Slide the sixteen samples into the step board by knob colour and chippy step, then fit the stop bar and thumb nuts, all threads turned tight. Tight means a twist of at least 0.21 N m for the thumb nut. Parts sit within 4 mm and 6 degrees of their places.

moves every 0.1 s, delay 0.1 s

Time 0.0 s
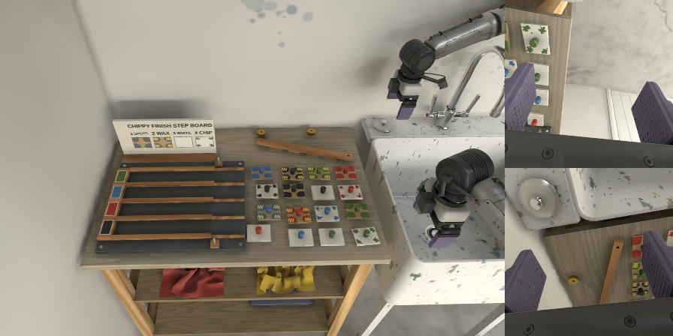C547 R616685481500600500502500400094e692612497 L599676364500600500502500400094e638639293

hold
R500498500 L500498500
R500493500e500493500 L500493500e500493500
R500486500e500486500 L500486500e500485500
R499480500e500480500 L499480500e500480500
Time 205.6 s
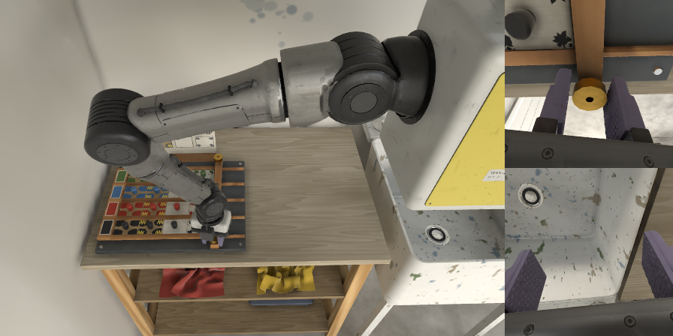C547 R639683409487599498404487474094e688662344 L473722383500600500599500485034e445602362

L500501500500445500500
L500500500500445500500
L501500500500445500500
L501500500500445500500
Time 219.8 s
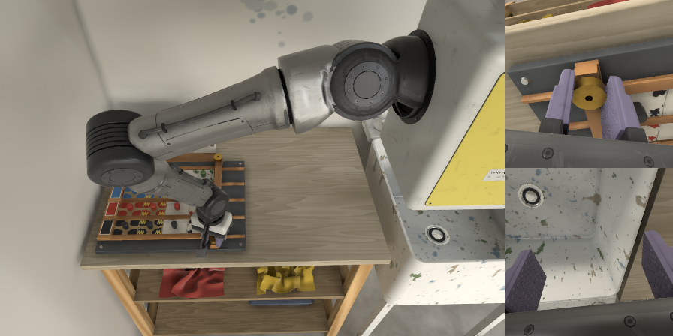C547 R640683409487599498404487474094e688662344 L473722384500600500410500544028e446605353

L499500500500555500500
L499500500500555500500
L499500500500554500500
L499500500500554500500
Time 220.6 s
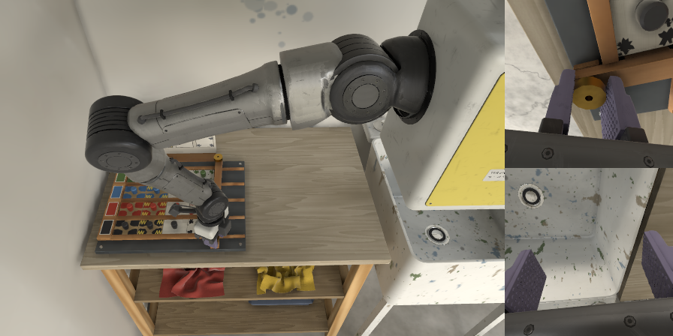C547 R640683409487599498404487474094e688662344 L473722383500600500551500586028e445603359

L499499501500554500500
L499499501500554500500
L499499501500555500500
L499499501500552500510
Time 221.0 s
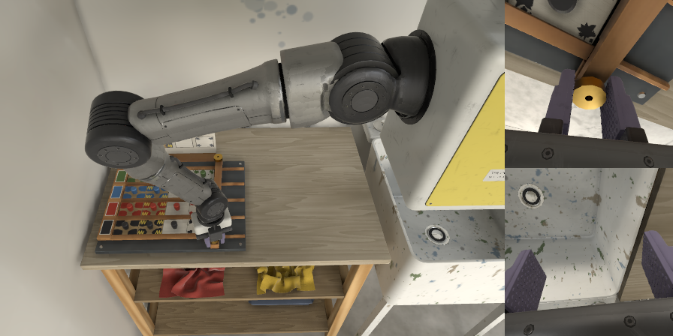C547 R640683409487599498404487474094e688662344 L473722383500600500598500521028e445602362

L499499501500537500506
L500499501500519500500
L500499501500503500500
L500500500500490500500
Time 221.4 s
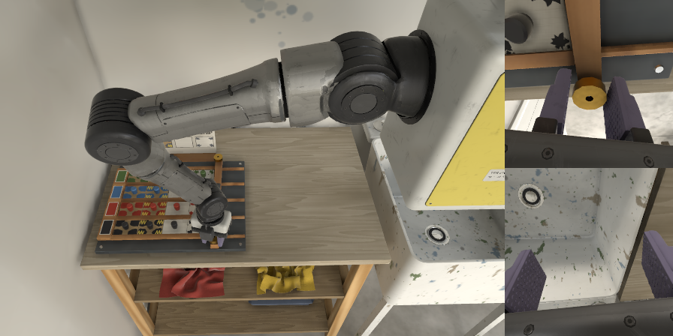C547 R640683409487599498404487474094e688662344 L473722384500600500597500475034e445602363

L500501499500471500500
L500500500500454500500
L500500500500446500500
L501500500500445500500
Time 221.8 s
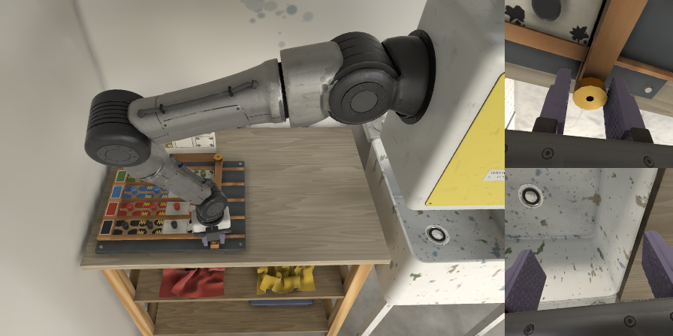C547 R640683409487599498404487474094e688662344 L473722384500600500597500525034e445602362

L501500499500445500500
L500500500500445500500
L500500500500446500500
L500500500500446500500
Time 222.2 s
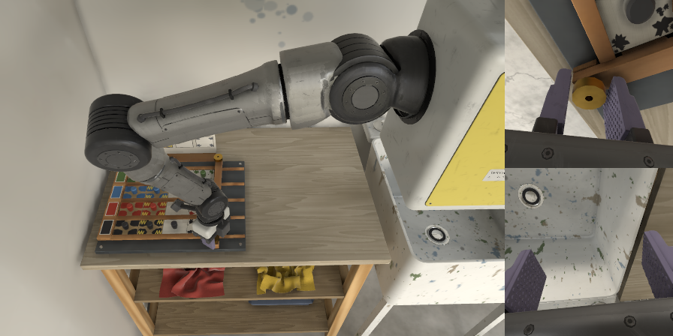C547 R640683409487599498404487474094e688662344 L473722384500600500546500589034e445602360

L500500500500445500500
L500500500500445500500
L500500500500446500500
L500500500500446500500
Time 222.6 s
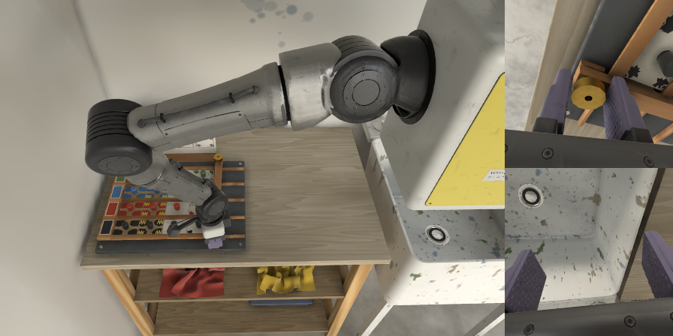C547 R640683409487599498404487474094e688662344 L473722383500600500467500594034e446603358

L500500500500445500500
L500500500500445500500
L500500500500446500500
L500500500500446500500
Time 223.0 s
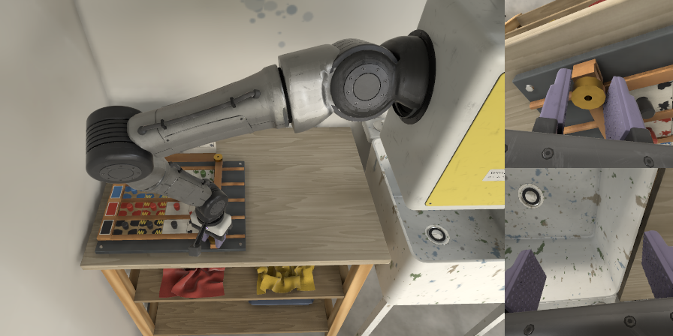C547 R640683409487599498404487474094e688662344 L473722383500600500408500539034e446604355

L500500500500445500500
L500500500500445500500e504507485
L500500500500446500500
L500500500500446500500
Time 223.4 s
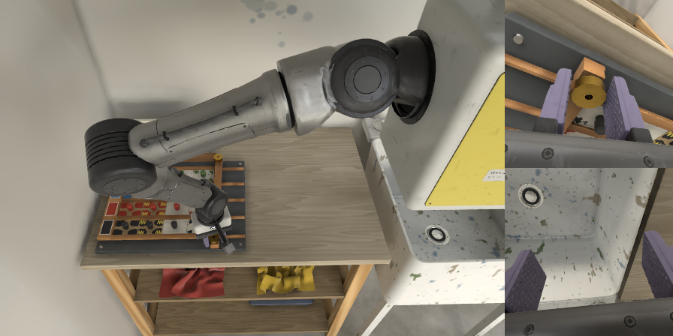C547 R640683409487599498404487474094e688662344 L473722383500600500409500459034e447606350

L500500501500445500500
L500500500500449500484
L500500499500464500500
L500500500500481500500
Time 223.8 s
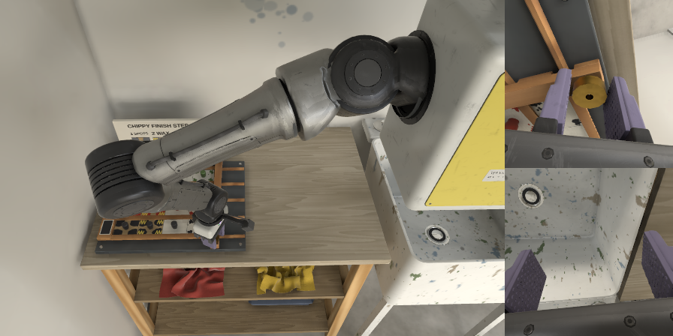C547 R640683409487599498404487474094e688662344 L473722383500600500463500407034e450609341

L500500501500492500500
hold
hold
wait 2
L500500500500505500500
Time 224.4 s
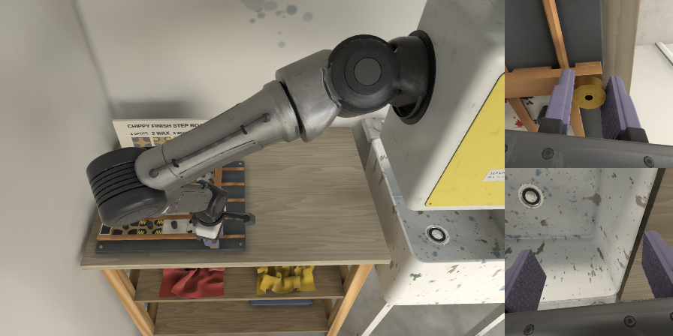C547 R640683409487599498404487474094e688662344 L473722383500600500474500403028e451611339

L500500500500513500500
L500500500500530500500
L500500500500546500500
L500500500500553500500
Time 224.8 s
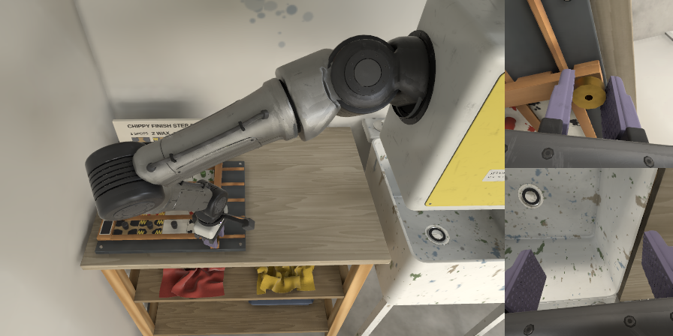C547 R639683409487599498404487474094e688662344 L473722383500600500452500412028e450609342

L500500500500554500500
L500500500500554500500
L500500500501554500500
L500500500501555500500
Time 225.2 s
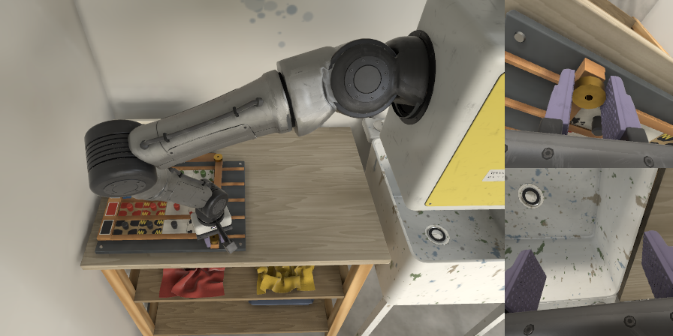C547 R640683409487599498404487474094e688662344 L473722383500600500403500474028e447606350

L500500500500555500500
L500500500500554500500
L500500500500554500500
L499500500500554500500
